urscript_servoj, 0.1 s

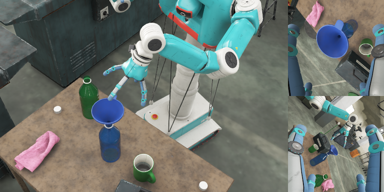R joints 38 19 9 133 82 -80 76, 383 -102 502, 28 96 -7, 95 -27 15, 126, tips 0 -73 123, 72 0 123, 0 72 123, -72 0 123. L joints 74 43 -28 68 -120 98 -132, 643 293 398, 40 -10 -91, -86 -38 -34, 126, tips 0 82 118, 82 0 118, 0 -82 118, -82 0 118. Torso joints 479. Camera 1010 862 1167, -40 -50 -76, -82 58 5
servoj([0.6639, 0.3248, 0.1497, 2.3244, 1.4368, -1.3981, 1.3189]) # right
rq_move(0) # right
set_thumb([0.000, -0.073, 0.123]) # right
set_index([0.072, 0.000, 0.123]) # right
set_middle([0.000, 0.072, 0.123]) # right
set_ring([-0.072, 0.000, 0.123]) # right
servoj([1.2875, 0.7527, -0.4904, 1.1939, -2.0978, 1.7159, -2.3056]) # left
rq_move(0) # left
set_thumb([0.000, 0.082, 0.118]) # left
set_index([0.082, 0.000, 0.118]) # left
set_middle([0.000, -0.082, 0.118]) # left
set_ring([-0.082, 0.000, 0.118]) # left
set_torso([0.479])

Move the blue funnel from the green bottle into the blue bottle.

halt
